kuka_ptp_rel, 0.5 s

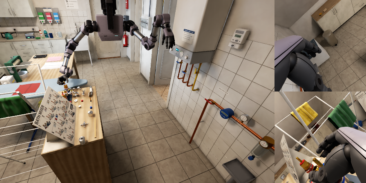R joints -30 46 66 -136 -40 -86, 366 -535 137, 90 40 -16, 42 -91 6, 44, tips 17 17 125, 23 76 126, 5 75 126, -12 41 60, -27 39 53. L joints 57 26 95 27 -115 3, 592 425 530, 0 0 -100, -100 0 0, 96, tips 15 12 123, 26 -105 124, 5 -106 125, -16 -106 122, -40 -102 103. Torso joints 765. Base. Camera 1658 -108 831, -80 22 -57, 25 97 3

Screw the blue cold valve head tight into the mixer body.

R: PTP_REL {A1 -4.40, A2 3.69, A3 9.13, A4 19.75, A5 -1.74, A6 10.48}
R: GRIP(46.7)
R: SET_thumb({thumb_x -0.9, thumb_y 0.3, thumb_z 0.0})
R: SET_ring({ring_x 0.3, ring_y 0.1, ring_z 2.9})
R: SET_little({little_x 0.3, little_y -1.2, little_z 4.3})
